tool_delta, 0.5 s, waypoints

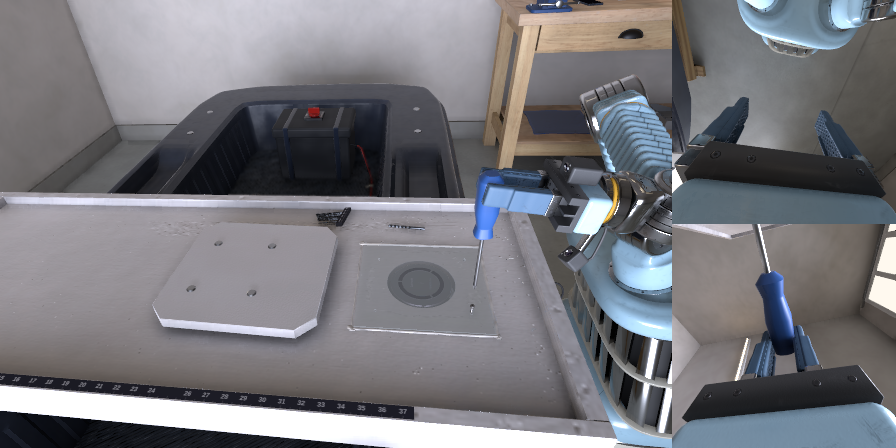R 174 290 459, -99 -15 7, -7 0 -100, 28. L 798 337 517, 0 100 0, 99 0 -13, 94. Camera 1298, -4 59 81, 100 7 0

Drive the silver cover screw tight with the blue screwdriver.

R520502495526498496472 L500500500
